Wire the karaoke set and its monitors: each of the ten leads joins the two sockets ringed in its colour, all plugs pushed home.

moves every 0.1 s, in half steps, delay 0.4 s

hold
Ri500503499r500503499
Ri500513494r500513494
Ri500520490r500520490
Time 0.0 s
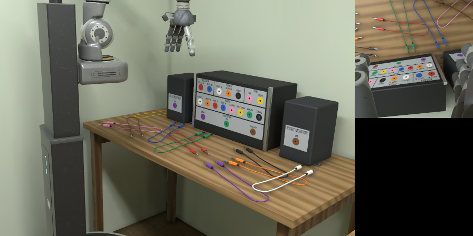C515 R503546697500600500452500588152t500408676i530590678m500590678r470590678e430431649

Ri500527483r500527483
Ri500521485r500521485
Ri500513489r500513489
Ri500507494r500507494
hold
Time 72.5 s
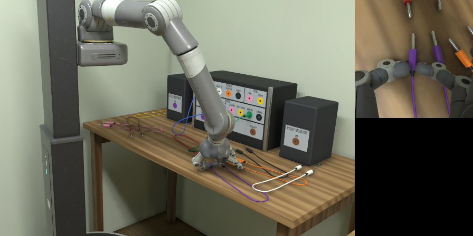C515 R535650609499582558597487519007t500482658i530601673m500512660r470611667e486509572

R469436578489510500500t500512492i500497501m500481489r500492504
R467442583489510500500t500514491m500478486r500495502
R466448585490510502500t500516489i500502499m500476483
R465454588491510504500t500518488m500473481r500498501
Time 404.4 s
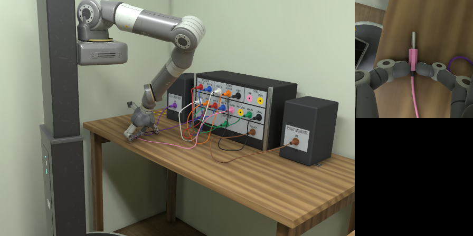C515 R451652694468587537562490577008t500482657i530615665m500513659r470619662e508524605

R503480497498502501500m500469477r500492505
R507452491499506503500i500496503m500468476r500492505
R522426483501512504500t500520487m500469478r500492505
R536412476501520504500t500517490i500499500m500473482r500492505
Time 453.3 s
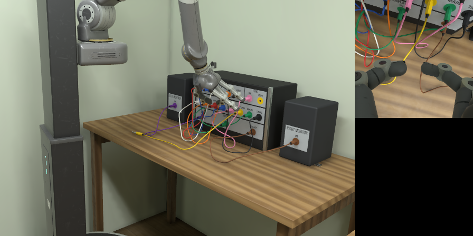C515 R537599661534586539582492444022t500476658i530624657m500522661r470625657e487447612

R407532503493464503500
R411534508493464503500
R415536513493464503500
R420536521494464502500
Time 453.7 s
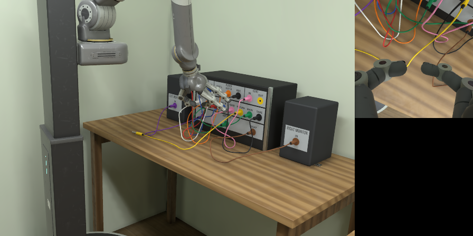C515 R521603660524587542593492463022t500476658i530624657m500522661r470625657e485448607

R428536531496464501500e543528563
R438538545496464501500e547532574
R446538555496464501500e545536581
R451538563496464500500
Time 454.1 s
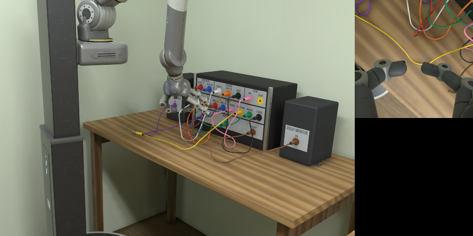C515 R501611662511590543599492491022t500476658i530624657m500522661r470625657e490451612

R455536568493466498500
R456538572490466497500e521534614
R455538573490466495500e513534608
R453536569489466493500e502530619
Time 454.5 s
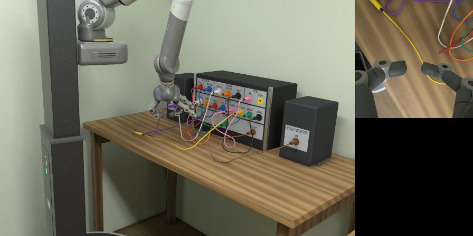C515 R486620675498591542597492523022t500476658i530624657m500522661r470625657e502461634

R452534567486466492500e488526626
R448532566486466492500e474524629
R445528559488468492500e462520627
R445518542490472491500e454514616
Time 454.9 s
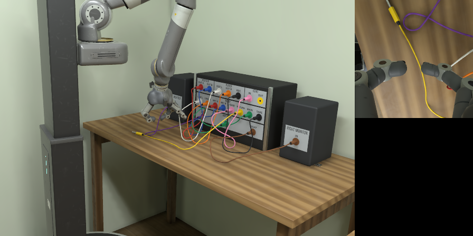C515 R477628688491593535589492545022t500476658i530624657m500522661r470625657e506467652

R448510526493476492500
R468504512496486495500
R491500504499496498500
hold
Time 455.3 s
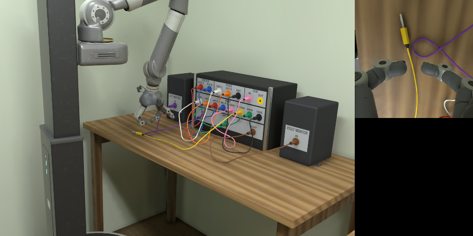C515 R464635703490597522572492569022t500476658i530624657m500522661r470625657e498473686

hold
R494512507507498508500
R487526511514496514500
R487534511520496518500
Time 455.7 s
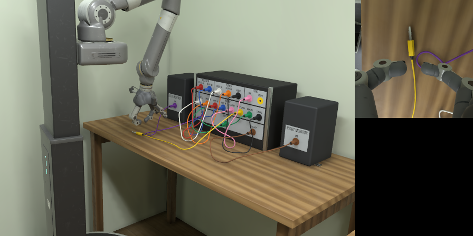C515 R459636704491598520567491573022t500476658i530624657m500522661r470625657e493473694

R486538514523496521500
R488542513520498518500
R492542507513500512500
R500538500
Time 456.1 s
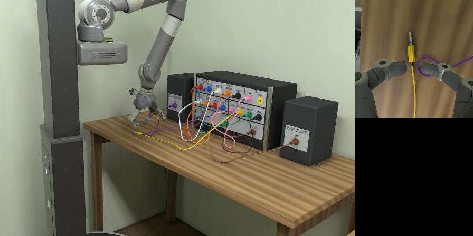C515 R457641706482594528566491574022t500476658i530624657m500522661r470625657e504483683

R507530495503500501500
R512518491
R514510491
R512506491
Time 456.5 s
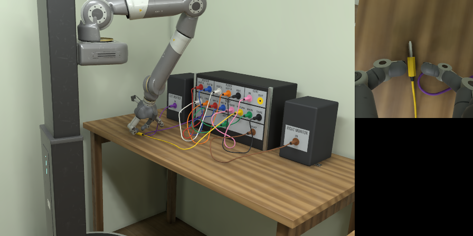C515 R455649708473589537566490574022t500476658i530624657m500522661r470625657e512496668

Rt500499502
Rt500498502
hold
Rt500501502m500495499
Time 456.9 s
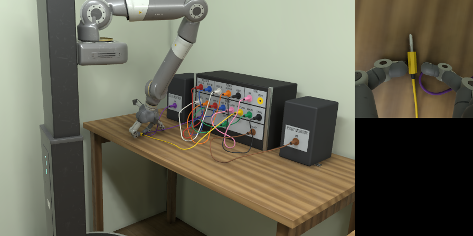C515 R457652707472589537566490574021t500478656i530624657m500522661r470625657e514501664

Rt500503502
R503504501m500495500
Rt500503501m500495500
Rm500495500
Rt500503501m500495500
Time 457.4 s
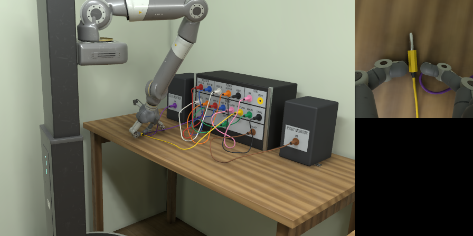C515 R457652706472589537566490574018t500479657i530624657m500520660r470625657e514501663

Rt500501499i500500501m500495497r500499501
Rt500509495i500498503m500483489r500494505
Rt500516490i500493506m500474481r500493506
Rt500518489i500493506m500472480r500492506
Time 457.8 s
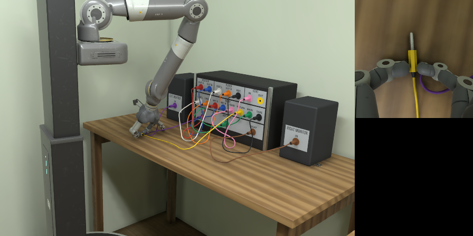C515 R457652706472589537566490574010t500481657i530624657m500515660r470625657e514500663

Rt500519489i500492506m500471480r500492506
Ri500492506r500492506
Rt500520488i500492506m500470479r500492506
Ri500492505r500492505
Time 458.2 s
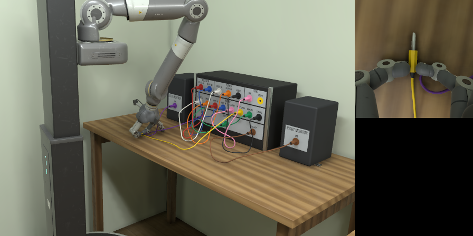C515 R457652706472589537566490574008t500482656i530620661m500513659r470620661e514501663

Ri500492505r500492505
R500500500i500492505r500492505
R500480496i500492505r500492505
R502452489499504503500i500493504r500492505
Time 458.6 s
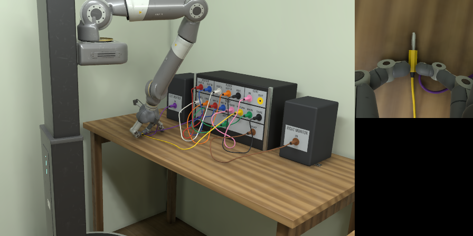C515 R458652707473589538566489574007t500482657i530611668m500513660r470616664e514500663

R513426478500510504500t500518488m500471479r500492505
R524412467501514504500t500515491i500496502m500476484r500492505
R536414459501520504500t500513492i500496501m500479487r500492504
R542422452502528506500t500515491i500498501m500476484r500491504
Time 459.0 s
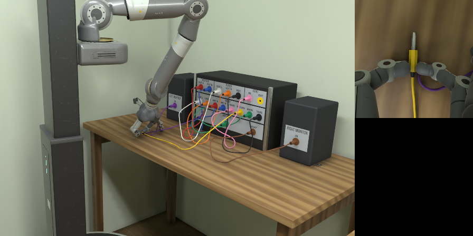C515 R458646706473589538567489573007t500483657i530600674m500513660r470608669e513495661

R549432448504530505500t500517489i500498500m500474481r500493503
R552440446504532505500t500519487i500498500m500470478e459454362
R557446447504534505500r500499501
R561450447501534504500t500521486m500468477
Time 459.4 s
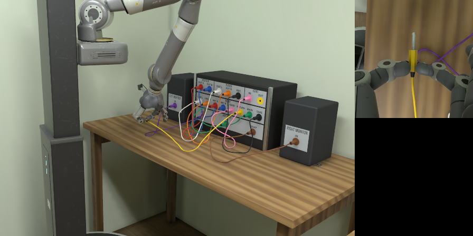C515 R466628697477588542578491562007t500482658i530596676m500513660r470598674e511477639

R564454444501536504500i500501500
R569456444501536504500
R573458445501536502500
R574458447500536500500
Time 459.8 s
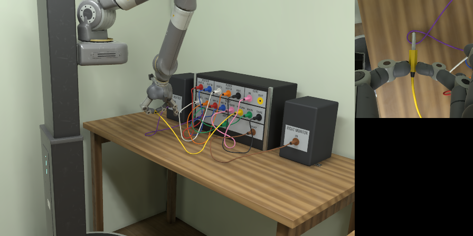C515 R477617687485586548590492543007t500483658i530594676m500513660r470594676e503469616

R577460450498536501500
R578462452499534503500
R582464452499534503500
R583464454496536501500
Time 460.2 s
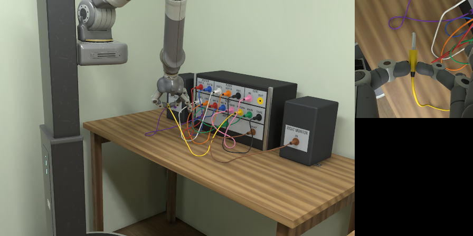C515 R493607674497586550598493516007t500483658i530595676m500513661r470595676e487462593

R587466459496536501500
R587470465496534501500
R589474469496536501500
R591474474497536503500
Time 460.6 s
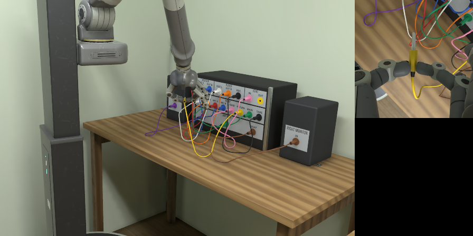C515 R511598663509587548599495489007t500483658i530595676m500513661r470595676e475456585

R592478483499534503500
R594482488498534501500
R595488496499536503500
R598492506501536502500
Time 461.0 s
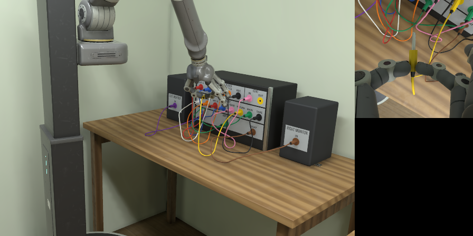C515 R531591655520589541593497462007t500483658i530595676m500513661r470595676e473450589

R601500513500532500500
R600506516500528500500
R587514516500520500500
R574522515499512498500
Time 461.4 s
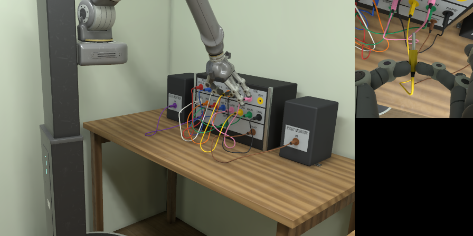C515 R552588653528590535579500439007t500483658i530595676m500513661r470594676e479448598

R549534511499506498500
R526542505
R510532503
R502512499497502499500t500520486m500469477
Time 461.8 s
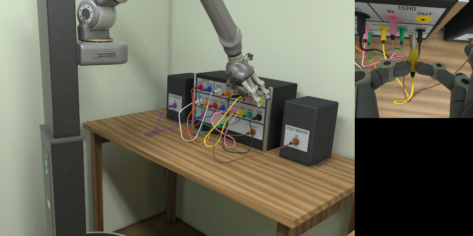C515 R575591657533590530566501425007t500483658i530595676m500513661r470594676e492454612

Rt500519488i500499501m500471480r500499500
Rt500515490i500496502m500476485r500496502
Rt500512493i500494502m500481489r500494502
Rt500511494i500497501m500484491r500497501
